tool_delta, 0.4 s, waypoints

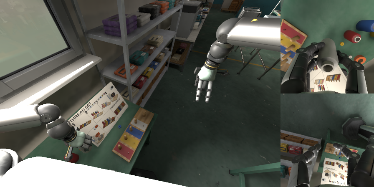R 335 427 426, 1 100 3, -16 3 -99, 34, tips 0 -27 145, 23 103 129, 0 25 147, -23 102 130. L -327 643 169, 0 100 -1, -100 0 -9, 40, tips 0 30 145, 23 -15 146, 0 -28 146, -23 -18 147. Base. Camera 1648, 0 75 66, 100 0 0

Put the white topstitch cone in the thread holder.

R501500500500500500501t500500500i500500500m500500500r500501499 L424360513501500536485t500485496i500506498m500507498r500509497 B500500500
